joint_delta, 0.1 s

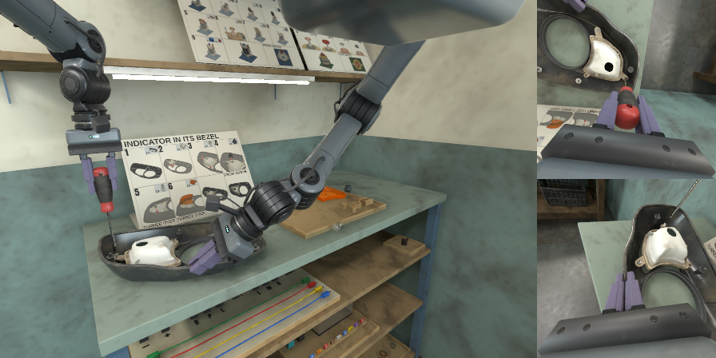R joints 40 5 -119 86 21 -42 -153, 279 196 896, 44 62 -65, 89 -23 39, 6. L joints 88 52 -110 97 -71 -2 129, 461 327 1051, -5 1 -100, 9 100 0, 32. Torso joints 620. Base. Camera -224 364 1217, 79 -55 -26, -58 -82 -2

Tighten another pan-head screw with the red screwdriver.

R500498498498502497497494 L497498499496502500499469
